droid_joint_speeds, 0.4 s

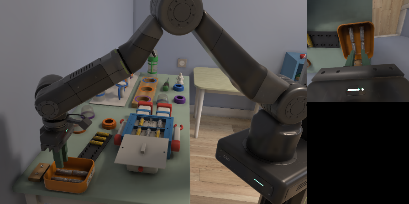R joints 19 62 57 0 61 20, 652 -275 68, 0 0 -100, 64 77 0, 20. Torso joints 430. Base. Camera 776 386 585, -49 -75 -45, -85 53 4

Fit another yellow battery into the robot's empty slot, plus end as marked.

[0.37, -0.19, 0.36, 0.00, -0.18, -0.23, 0.82, 0.000, 0.000, 0.000, 0.000]
